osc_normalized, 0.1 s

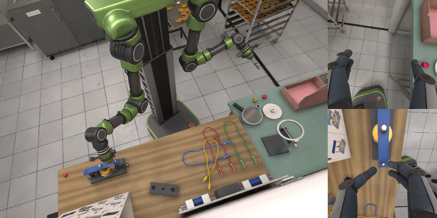R 294 -582 1033, -7 -5 -100, -97 24 5, 24, tips 0 -21 145, 12 20 146, -12 20 146. L 267 573 975, 17 55 -82, 95 -30 0, 126, tips 0 75 145, 12 -74 147, -12 -74 147. Base. Camera 740 -430 2047, -45 22 -87, 59 80 -10

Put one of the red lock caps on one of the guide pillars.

[0.053, 0.133, -0.002, -0.043, 0.015, 0.078, 0.74, 0.000, 0.032, -0.011, 0.000, -0.029, -0.004, 0.000, -0.034, -0.003, 0.000, 0.000, 0.000, 0.000, 0.000, 0.000, -1.00, 0.000, 0.000, 0.000, 0.000, 0.000, 0.000, 0.000, 0.000, 0.000, 0.000, 0.000, 0.000]
